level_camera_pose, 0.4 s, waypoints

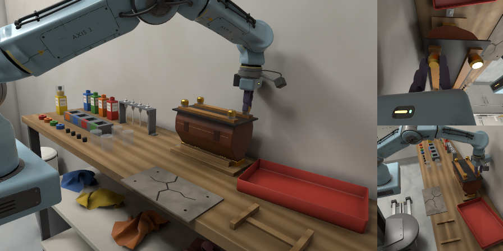R 180 161 773, 0 100 1, -46 1 -89, 23. Base. Camera 350, 1 28 96, 100 -5 0
R545540443500600501454501411023 B500500500

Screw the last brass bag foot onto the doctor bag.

R544541445499600501404500474001
